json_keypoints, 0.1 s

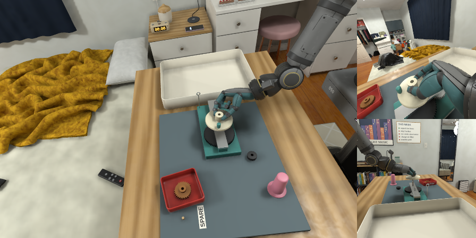R 579 49 133, 63 54 -56, 65 -76 0, 8, tips 13 24 104, 14 53 105, 5 38 53. Base. Camera 669 484 634, 6 -66 -75, -99 7 -14
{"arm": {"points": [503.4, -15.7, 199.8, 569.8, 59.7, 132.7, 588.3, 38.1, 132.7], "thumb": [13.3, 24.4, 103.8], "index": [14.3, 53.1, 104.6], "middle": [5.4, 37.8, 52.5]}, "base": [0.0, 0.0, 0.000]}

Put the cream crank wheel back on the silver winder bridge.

{"arm": {"points": [504.6, -15.5, 198.6, 572.7, 56.1, 129.8, 585.7, 40.9, 129.7], "thumb": [17.6, 54.5, 89.7], "index": [17.7, 25.5, 90.0], "middle": [5.4, 37.3, 53.2]}}
